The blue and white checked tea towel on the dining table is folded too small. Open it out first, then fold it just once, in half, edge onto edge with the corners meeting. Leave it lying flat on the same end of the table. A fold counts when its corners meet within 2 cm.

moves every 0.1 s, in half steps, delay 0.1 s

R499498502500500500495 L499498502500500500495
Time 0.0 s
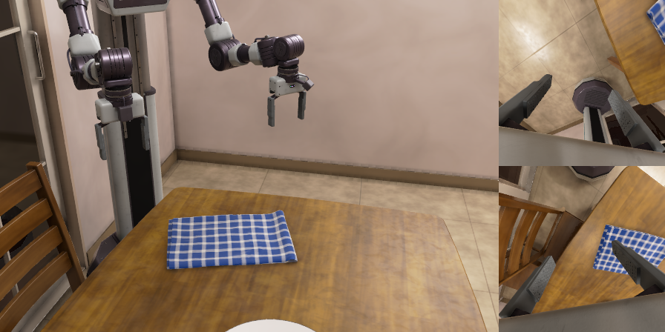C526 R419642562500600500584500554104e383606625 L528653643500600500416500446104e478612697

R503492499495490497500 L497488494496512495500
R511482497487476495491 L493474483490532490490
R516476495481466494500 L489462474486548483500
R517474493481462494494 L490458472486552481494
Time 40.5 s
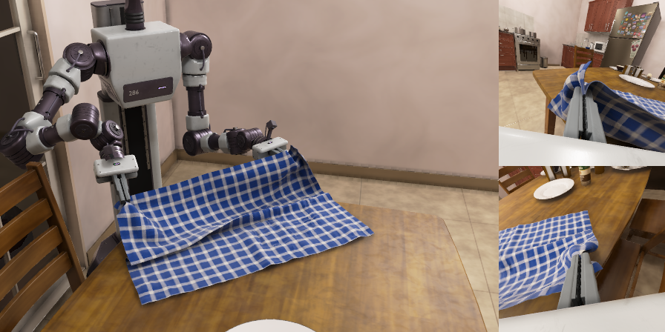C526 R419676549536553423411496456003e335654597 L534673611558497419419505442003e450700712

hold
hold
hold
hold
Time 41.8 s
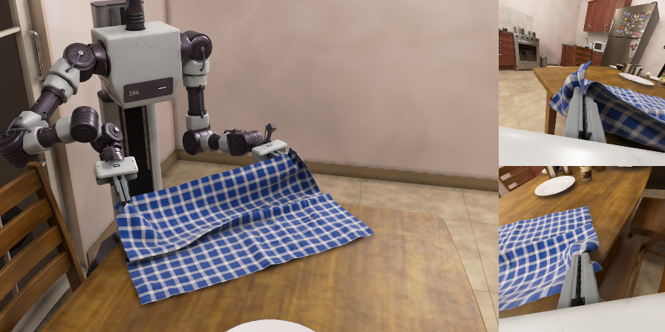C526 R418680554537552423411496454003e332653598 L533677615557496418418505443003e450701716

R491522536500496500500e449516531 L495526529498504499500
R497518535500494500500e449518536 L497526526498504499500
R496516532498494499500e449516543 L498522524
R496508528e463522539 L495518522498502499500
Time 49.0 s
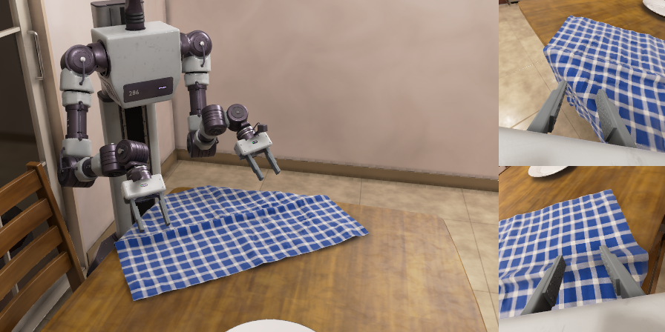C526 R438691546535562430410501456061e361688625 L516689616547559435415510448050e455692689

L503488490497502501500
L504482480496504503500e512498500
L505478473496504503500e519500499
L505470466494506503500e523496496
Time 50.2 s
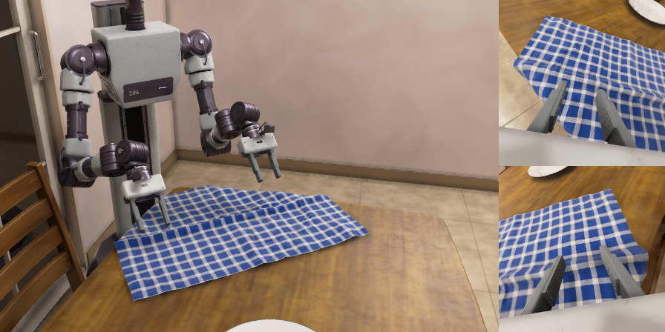C526 R438691546535562430410501456061e361688625 L515684598533567433411499455050e468690689

L496520500516496509500e515492493
L497520505514496508500e513494493
L500516509511494504500e512494495
L501512507510496503500
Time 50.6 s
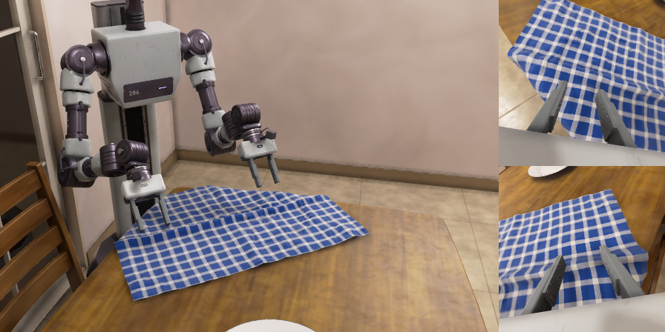C526 R438691546535562430410501456061e361688625 L514688598530575442412499453050e472688688

L501508507506496501500
hold
hold
hold
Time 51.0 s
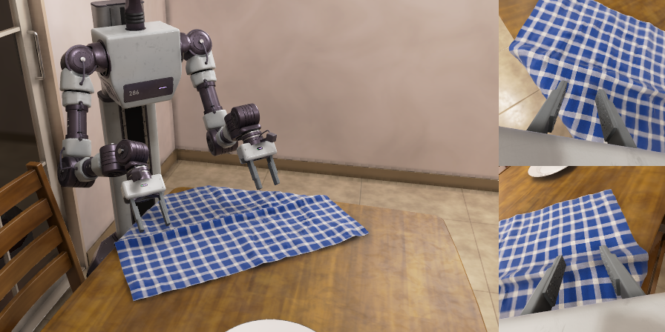C526 R438691546535562430410501456061e361688625 L514690599531578445413500451050e474688688

R502500496500500500506 L515500490496502498514
R506500494500502500512 L529504480495502497529
R509502491 L539506471493504496500
R508502490499502502511 L539506471492504498537
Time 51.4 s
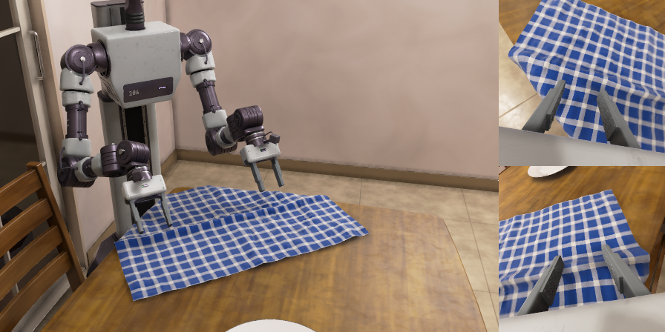C526 R438692545535562430410501456071e362688625 L518690596532576443413500451060e473688687

R507502492 L538504473491504495500
R507502492498500499506 L537506475493502496531
R507506495498500499500 L533510477493502496500
R506510494 L527512480493502496500
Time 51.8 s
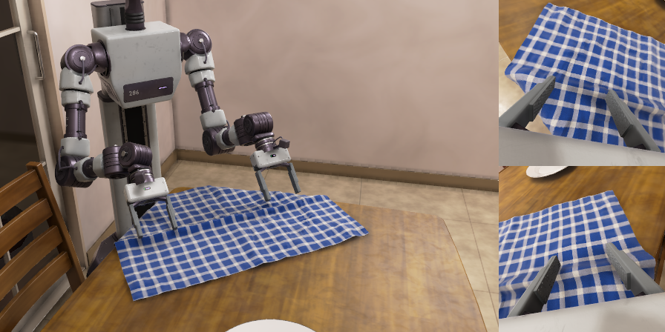C526 R440693543534562429410500457083e361686622 L525692591532573439411500454096e471686683

R504516497 L520516484
R503520499498500499500 L516520488496500498500
R502524501496500498500 L512524491496500498500
R501526498 L508526490
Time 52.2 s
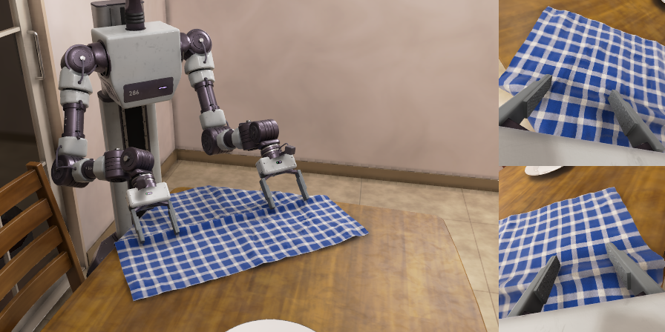C526 R441696542534561429410500457083e359685620 L529696587532570437411500454104e471685681

R507516483 L509516480498498499500
R515504465498498499500 L513506468
R520502452 L515502460500498500500
R522504448500496500500 L516502459500498500500
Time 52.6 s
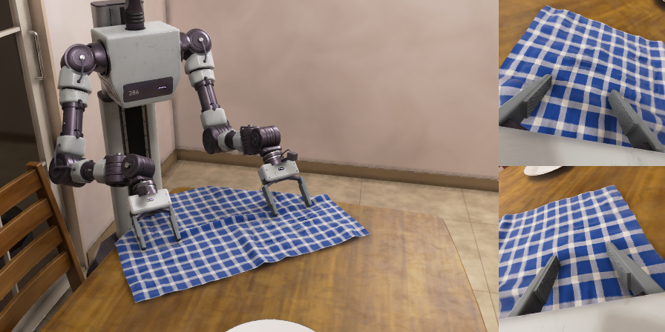C526 R442699537535560428410500456083e359683618 L531698582533569436411500454104e472684680

R522502448 L514502458
R521502450498498499500 L516502459500496500500
R522502448498498499500 L514502458
R522502448 L516502459500496500500
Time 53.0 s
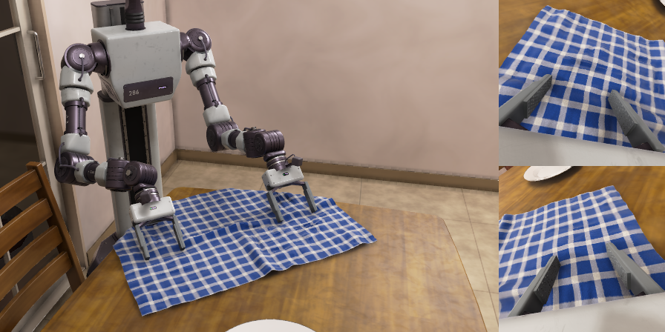C526 R447699527536559428411500455083e365680614 L535698574535569437412500452104e476678675

R521502450500496500500 L513502459
R519502449 L513502459498498499500
R519502449500496500500 L513502459
R521502450 L515502460500498500500
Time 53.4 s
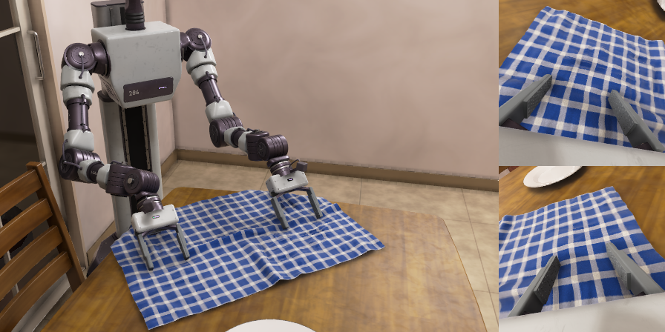C526 R451699517538559428412500453083e371674609 L537698566536568437413500451104e479671669

R522502451498498499500 L516502459500496500500
R522502451498498499500 L514502458
R521502450 L514502458500498500500
R519504453500498500500 L513502464500498500500
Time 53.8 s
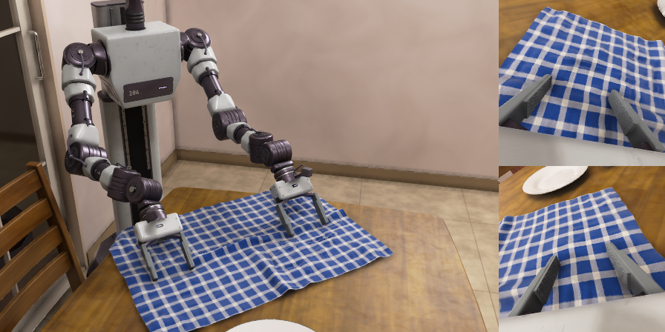C526 R455699506539558428412500452083e378667604 L541698557537568437414500449104e482662662

R512502470 L508502477
hold
hold
hold
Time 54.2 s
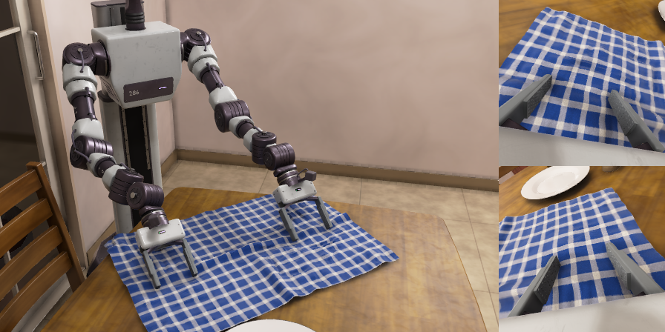C526 R457699501540557428413500451083e383660601 L542698553538568437414500448104e484652657

hold
R491476513500504496500e492516510 L497476519499502497492
R479450525500510491500 L494450536497506494490
R468430537499516486500 L495432554494510485488
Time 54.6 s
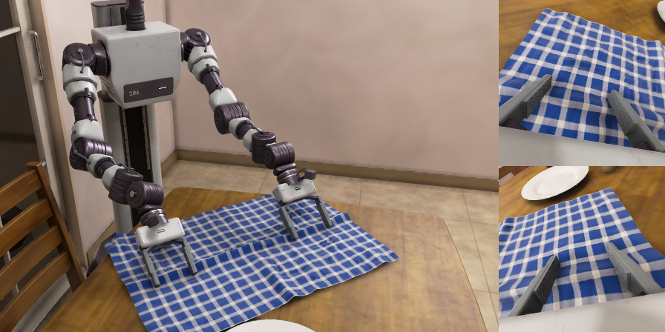C526 R457698501540557428412501452083e383662601 L542698553538568437414500449104e484654658

R461430542499520481500 L494434565495512479491
R454442546500524475500 L498446574497516471500
R449454547501526469497 L500454580501518464497
R443462551500528466500e459550541 L501462585504520459500
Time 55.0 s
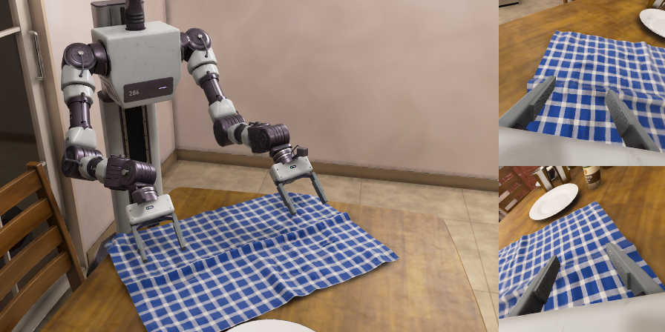C526 R448685510537551423407514465083e374671606 L541685566542560432411513457088e482670669

R439464553501530462500 L500462591505520457497
R439464553501528462500 L499464593506520455500
R440464551499528461500 L502464592506518455497
R438466551499526461500 L501466590507516454500
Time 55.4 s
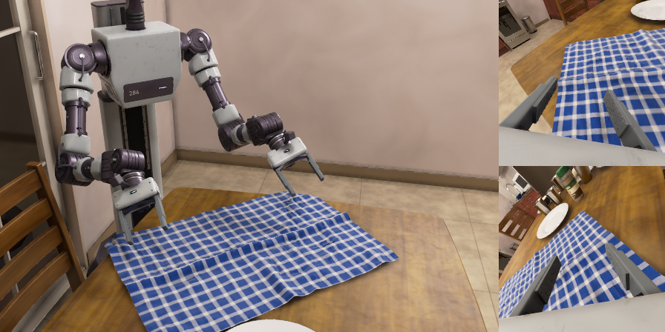C526 R437678520534543416409538483080e365680614 L542678584549549428414540469082e485682686

R439470553500526459500e458526534 L501466590507516454497
R440476551498524458497e465526538 L498474588509516455500
R444486549498524458500 L496484582508516456500
R445500547497524455500 L494500574508514456500
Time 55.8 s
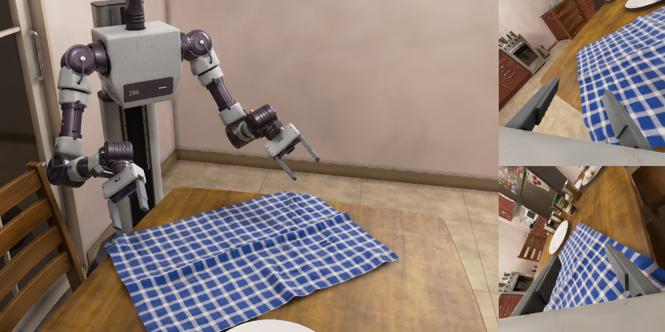C526 R425672530530534411421561497077e356685621 L541673601554538425427566481078e491687706

R448512545497522455500 L490512568507514458500
R451526544495520454500 L489524562507512458500
R452534542494518456500 L489534558507512458500
R455540541493518455500 L488540555507512458500
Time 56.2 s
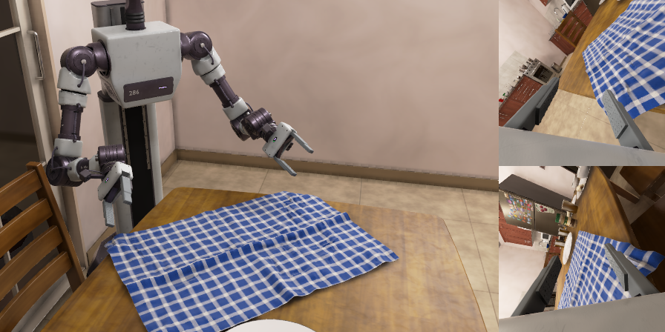C526 R416675537527525407440580504077e350691632 L540675612556527422445583489078e494689727

R456540540494516453500 L488540555506510460500
R457542540494514453500 L489540553506508460500
R458540539494512458500 L488540551505506462500
R463546534493510462500 L488546543504506463500
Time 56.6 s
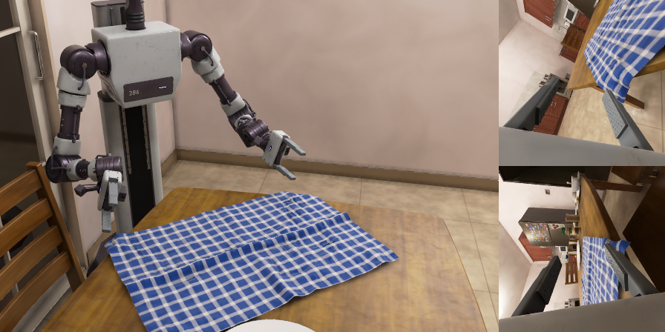C526 R407684546522512403472596506077e344696647 L538684624556514419472596497078e491689743

R469548528493506467500 L489550537504506468500
R477556522492504473500 L492556527501504473500
R484560516491504479500 L492558519498504478500
R491564513491504484500 L492564511495504484500
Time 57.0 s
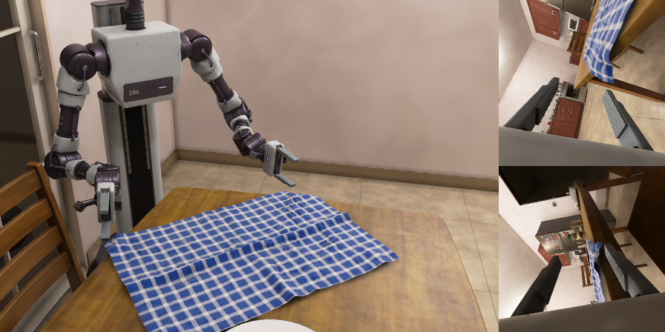C526 R401694551520503402493600501077e339698658 L536694631555504417493600500078e486689752

R492562510492502489500 L494562511494504485500
R496542507495500493500 L493544508497502489500
R498518504
L497500501
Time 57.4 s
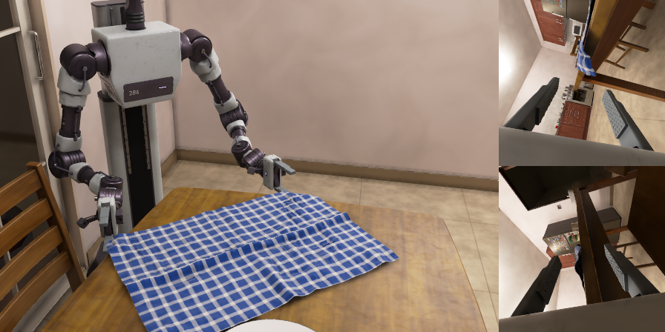C526 R400704553519497402500600497077e340699663 L535705632553497416502600497078e482691752

hold
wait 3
R496498498
hold
hold
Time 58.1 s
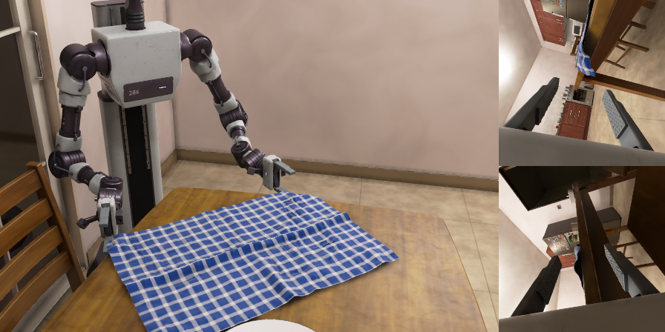C526 R400704553519497402500600497077e340699663 L535705632554497416502600497078e481691752

hold
R502492483500502500492 L503498479496500498500
R507486467502502501484 L506498455493500496500
R511484456 L509498441491500495500
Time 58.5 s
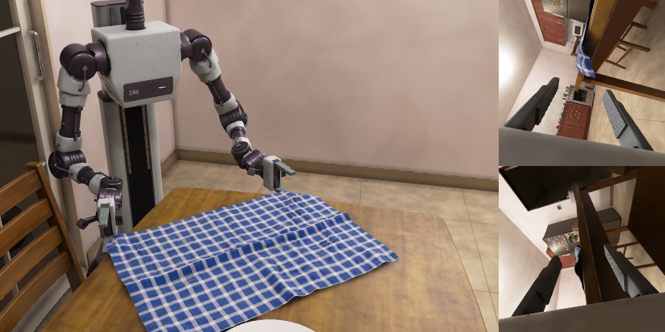C526 R400703551518497402500600497073e341699662 L535704630553495416503600496078e481692751

R510486457503500499484 L510498444493500496500
R509486464503498499500 L512496449495500497500
R507488467503498499492 L514496453
R507492467502500501500 L517498452
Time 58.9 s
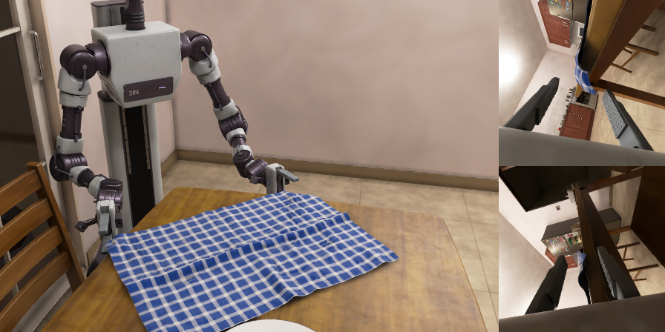C526 R403701542518499402500600499052e344698655 L538704619553490416505599491078e481694738

R506494469502500501492 L517498457500500500488
R504496480502500501500 L513494475502500501500
R500496491502500501492 L510488494504500502476
R500496500 L508486507504500502500
